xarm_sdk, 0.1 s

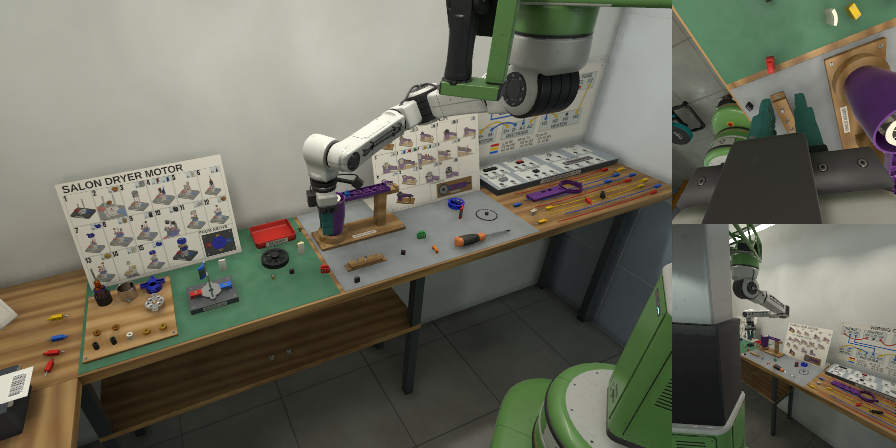R 771 99 139, 0 -1 -100, 65 -76 0, 25. Base. Camera 263 938 793, 41 -73 -55, -88 -48 -3
arm.set_servo_cartesian([771.0, 99.4, 138.9, 179.8, 0.4, 40.7])
arm.set_gripper_position(225)
base.move(0.0, 0.0, 0.0)

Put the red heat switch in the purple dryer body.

arm.set_servo_cartesian([767.2, 119.9, 93.6, 179.7, 0.0, 38.2])
